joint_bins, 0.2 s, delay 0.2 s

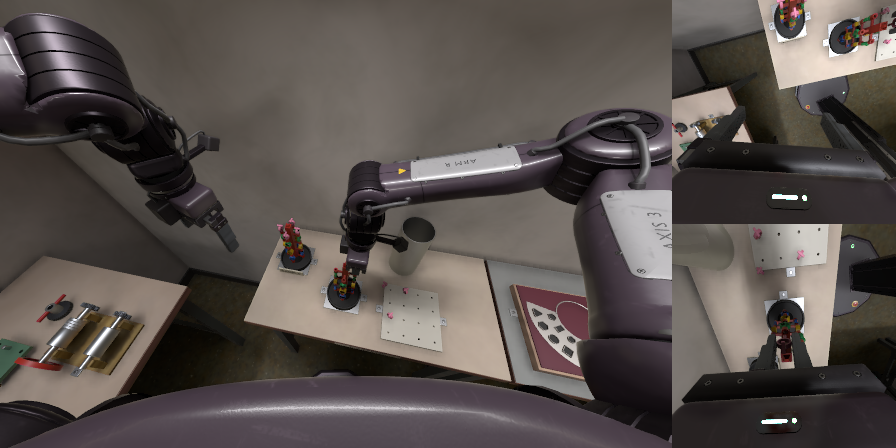R joints 100 23 -112 107 -70 3 96, 417 -61 212, 0 0 -100, -98 22 0, 21. L joints 153 49 -136 124 -75 34 124, 394 242 404, 0 0 -100, -50 -87 0, 110. Torso joints 850. Base. Camera 132 0 755, 62 -1 -78, -2 -100 0

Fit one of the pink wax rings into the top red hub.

126 126 126 128 129 123 129 48 128 128 128 128 128 128 128 255 128 128 128 128
